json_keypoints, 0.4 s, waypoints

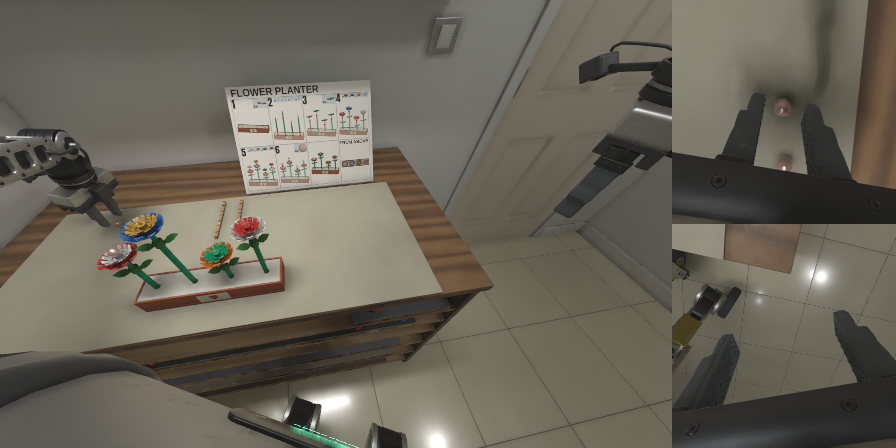R 440 -251 265, 0 0 -100, 76 -65 0, 78. L 364 709 42, -3 17 -98, 99 17 0, 32. Base. Camera 116 20 469, 65 17 -74, 26 -97 0
{"right": {"points": [439.2, -250.3, 385.3, 402.2, -218.7, 265.0, 477.3, -282.4, 265.5]}, "left": {"points": [367.3, 688.1, 160.4, 389.4, 713.0, 42.3, 338.5, 704.5, 42.2]}, "base": [0.0, 0.0, 0.000]}

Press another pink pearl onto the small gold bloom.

{"right": {"points": [439.4, -250.3, 385.2, 402.3, -218.6, 265.0, 477.3, -282.4, 265.4]}, "left": {"points": [368.4, 688.2, 143.6, 390.4, 713.1, 25.4, 339.5, 704.6, 25.4]}, "base": [0.0, 0.0, -0.001]}
